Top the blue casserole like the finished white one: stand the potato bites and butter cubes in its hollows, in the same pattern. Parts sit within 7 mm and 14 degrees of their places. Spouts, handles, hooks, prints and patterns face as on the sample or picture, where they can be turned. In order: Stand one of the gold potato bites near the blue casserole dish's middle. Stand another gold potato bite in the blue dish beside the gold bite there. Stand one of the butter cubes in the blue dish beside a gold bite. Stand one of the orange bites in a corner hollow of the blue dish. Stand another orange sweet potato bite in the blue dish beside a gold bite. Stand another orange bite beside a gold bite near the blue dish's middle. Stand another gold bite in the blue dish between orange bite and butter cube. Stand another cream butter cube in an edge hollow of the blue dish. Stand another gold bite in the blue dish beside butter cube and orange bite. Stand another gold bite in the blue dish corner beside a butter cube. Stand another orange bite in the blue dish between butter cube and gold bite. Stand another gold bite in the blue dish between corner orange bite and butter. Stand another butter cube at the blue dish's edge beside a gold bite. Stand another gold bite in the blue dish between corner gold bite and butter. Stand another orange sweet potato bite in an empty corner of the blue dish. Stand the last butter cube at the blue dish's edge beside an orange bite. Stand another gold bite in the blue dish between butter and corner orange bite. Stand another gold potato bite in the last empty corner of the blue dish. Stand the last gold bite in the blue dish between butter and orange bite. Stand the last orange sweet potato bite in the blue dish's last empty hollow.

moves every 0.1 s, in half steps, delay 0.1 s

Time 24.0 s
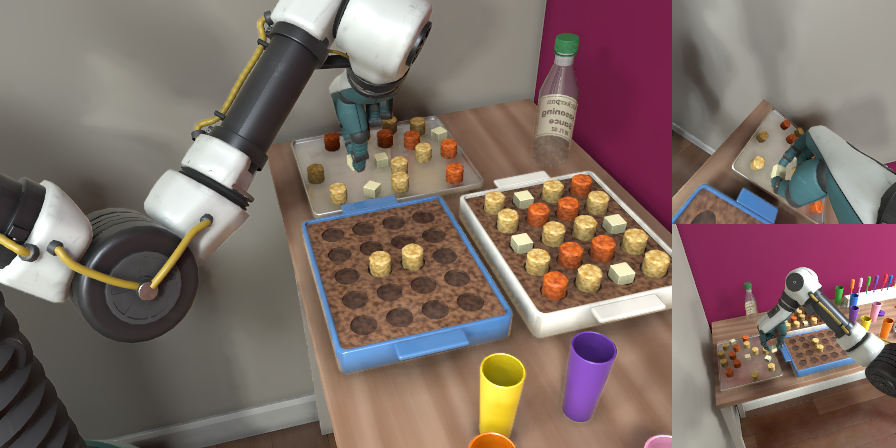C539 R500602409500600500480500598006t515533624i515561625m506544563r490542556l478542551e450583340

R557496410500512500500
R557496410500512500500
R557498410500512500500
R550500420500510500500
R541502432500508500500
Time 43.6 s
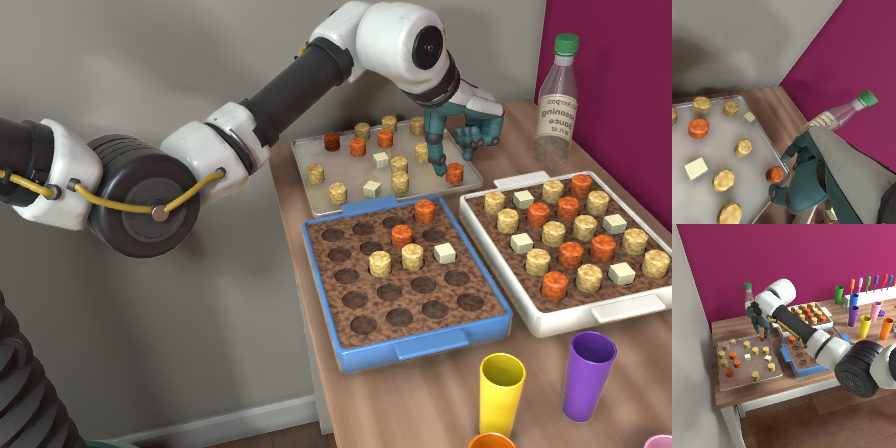C539 R530613423500600500579500561021t515522624i515571626m507544574r490540566l478539560e446578364

R498508500t500502500i500496500
R498504498t500507499i501493499m500500499r500500499l501500499
R498500498t500505500i501494500m500500501r500500501l501500500
Ri500495500
Rt499500500i500499500r500500501
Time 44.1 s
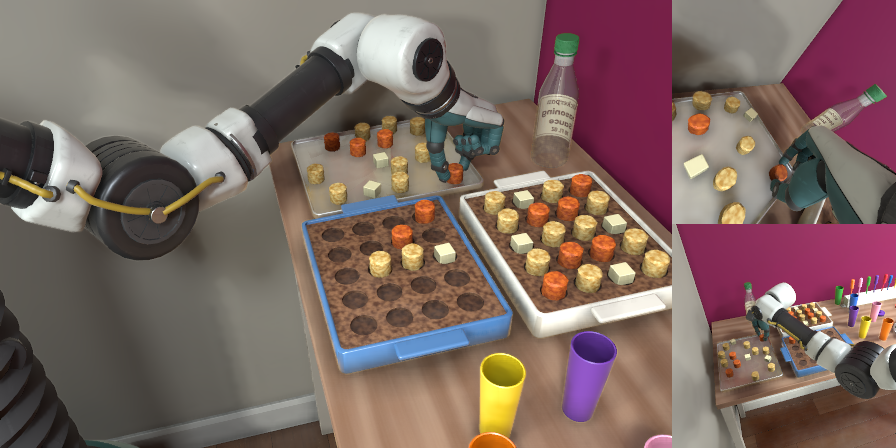C539 R530616424500600500579500561010t515529624i516563626m507544574r490540566l479539559e446578364

Rt500502499i500497499m500500499r500500499
Rt501507498i501493498m500500497r500500497l500500498
R498492498t501511497i501490497
R498482498m500500497r500500497l500500497
R498466498t501511498i502489497m500500497r500500497
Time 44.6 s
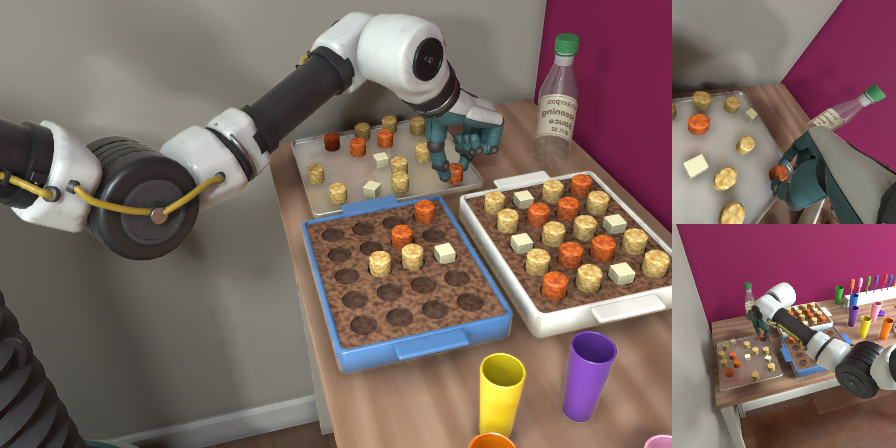C539 R530615423500600500579500561009t515530624i515562625m507544572r490540563l479539557e446578364

R495448497500502500500m500500497r500500497l501501498
R491442477500508500500m500500497r500500497l501501498
R482448445500516500500t501511497m500500497r500500497l500501498
R475462420500520500500
R470474408500520500500m500500497r500501497l500500498
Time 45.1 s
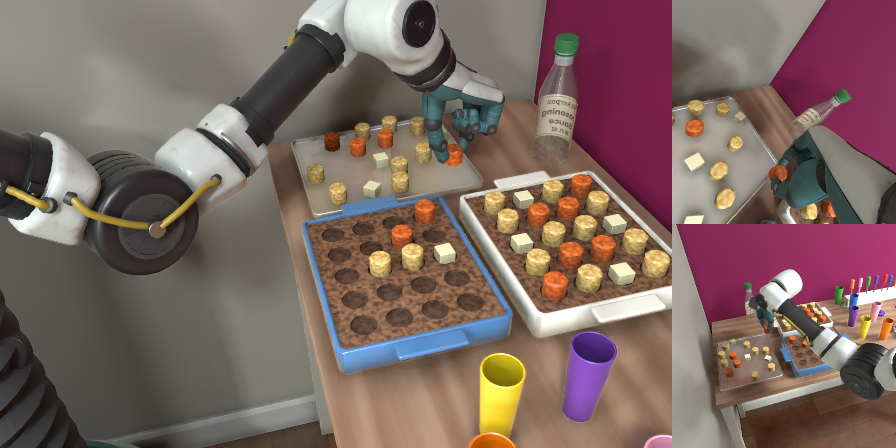C539 R528604416500600500583500555008t515530624i516562625m507544567r490540560l479540554e446580361

R470482406500520500500
R470488406500520500500m500500497l500501498
R469492404500520500500
R470496406498520500500m500501498r499501499l500501499
R470496406498520500500
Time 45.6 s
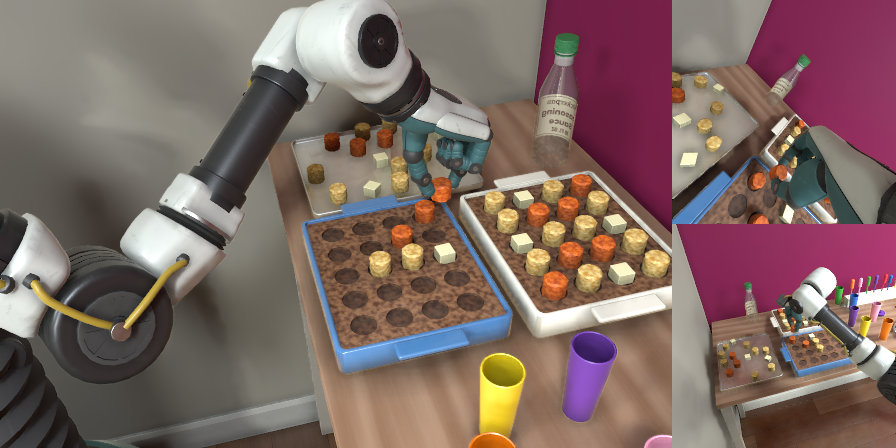C539 R521601392501600501592499539008t515530624i516562626m507544564r490541557l478541552e443589339

R470498406500522502500
R473500414500520502500r500502499l500500499
R479504429498516500500
R483506448498510500500
R487506470500506500500
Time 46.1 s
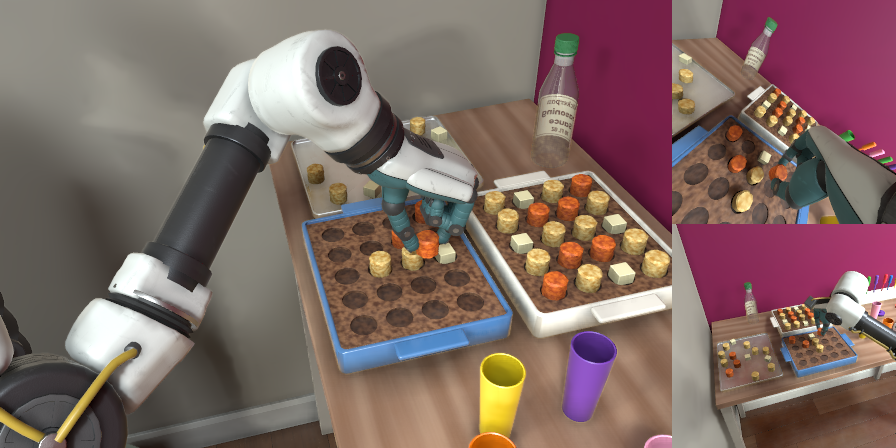C539 R514602370501600500597499523009t515530624i516562626m507545563r490543556l478542551e442587310

R493504485500504500500
hold
hold
hold
R498512500500500502500
R498524500
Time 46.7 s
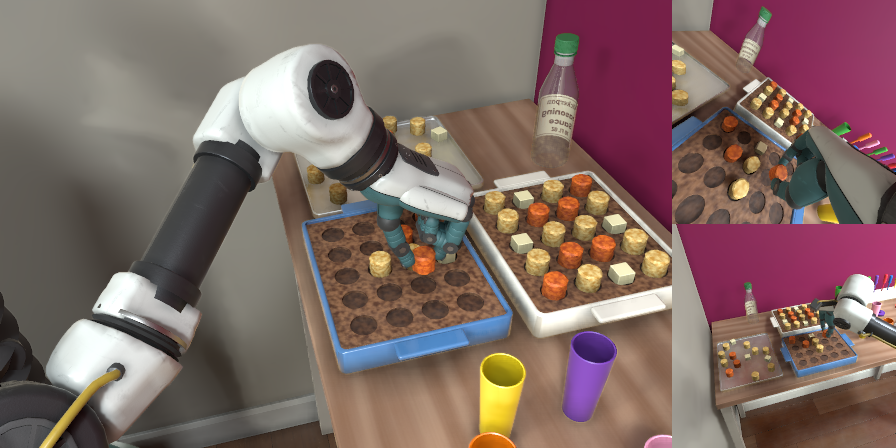C539 R513604367500600500598500521009t515530624i516562626m507545563r490543556l478542551e441585303

R498528500
R498520500
R498514498
R496506501
hold
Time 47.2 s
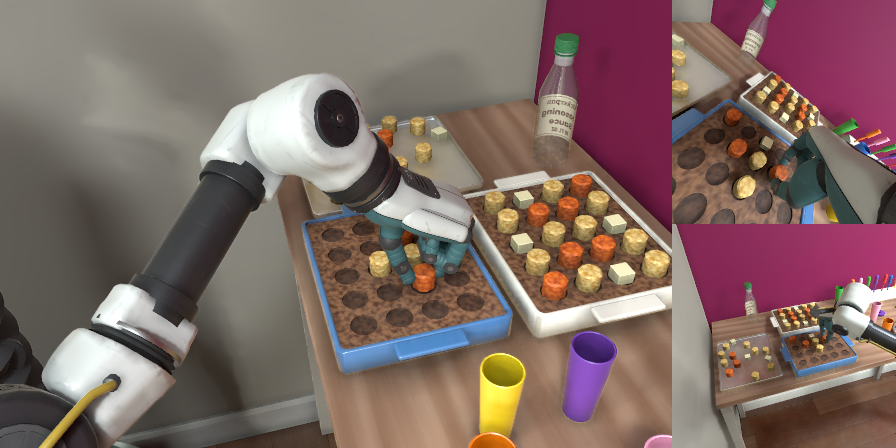C539 R513610367500600500598500521009t515530624i516562626m507545563r490543556l478542551e439587304

R498498500
hold
hold
hold
Rt500505499i500494499
R498496502500502498500t500501500i500499500
